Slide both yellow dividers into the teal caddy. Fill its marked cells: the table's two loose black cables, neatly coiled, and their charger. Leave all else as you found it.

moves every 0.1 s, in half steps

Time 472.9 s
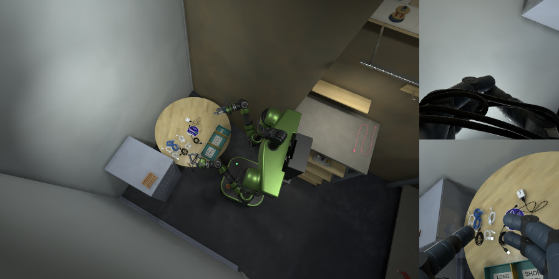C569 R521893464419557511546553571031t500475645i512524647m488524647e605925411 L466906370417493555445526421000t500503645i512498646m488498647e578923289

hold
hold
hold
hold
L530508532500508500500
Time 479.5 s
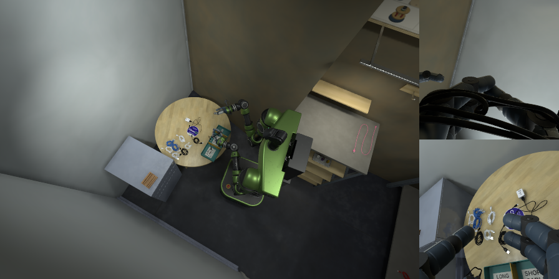C569 R521894464419557511546553571031t500475645i512524647m488524647e605925411 L517918431452493587415526455000t500503645i512498646m488498647e566925305

L507552504
L507556504498500499500
L509556504498500499500
L509556502498500499500
L510554498495500497500
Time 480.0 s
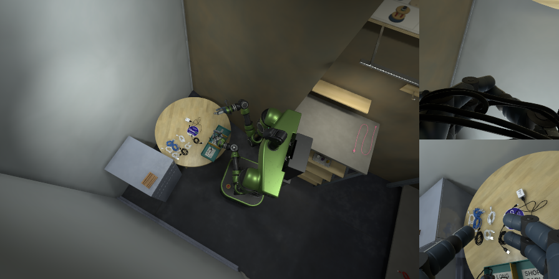C569 R521894464419557511547553571031t500475645i512524647m488524647e605925411 L518929432452495587415526454000t500503645i512498646m488498647e566925306

L511554493491500498500
L513550487487500497500
L516548482483500496500
L519546475480500494500
L518546473478502493500
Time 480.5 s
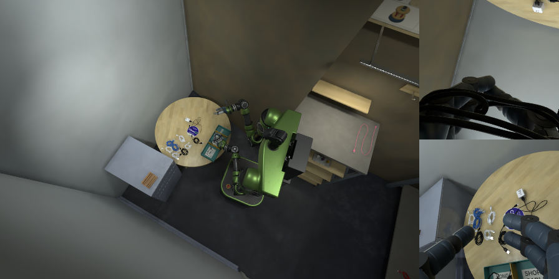C569 R521894464419557511546553571031t500475645i512524647m488524647e605925411 L521940430452505587416524452000t500503645i512498646m488498647e566925304

L518546471478502493500
L518542473480500494500
L514530480485500497500
hold
hold
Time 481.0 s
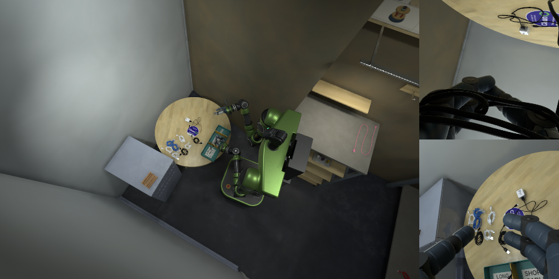C569 R521894464419557511547553571031t500475645i512524647m488524647e605925411 L524949425452517586416520450000t500503645i512498646m488498647e566925301

hold
hold
hold
hold
hold
